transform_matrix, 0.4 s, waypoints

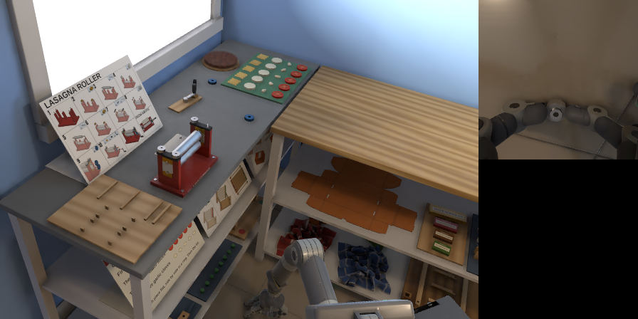R 597 -67 14, 1 2 -100, 54 84 2, 19, tips 0 -25 158, 30 102 173, 0 18 160, -30 111 168. Base. Camera -405 659 1870, 71 -35 -62, -38 -92 8
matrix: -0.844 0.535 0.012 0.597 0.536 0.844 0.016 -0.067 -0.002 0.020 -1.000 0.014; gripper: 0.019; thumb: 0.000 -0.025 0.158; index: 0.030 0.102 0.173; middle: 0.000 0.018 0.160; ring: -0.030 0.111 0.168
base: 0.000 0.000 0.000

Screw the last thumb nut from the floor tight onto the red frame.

matrix: -0.845 0.534 0.010 0.568 0.534 0.845 0.014 -0.033 -0.001 0.017 -1.000 0.016; gripper: 0.005; thumb: 0.000 -0.022 0.157; index: 0.030 0.101 0.174; middle: 0.000 0.013 0.158
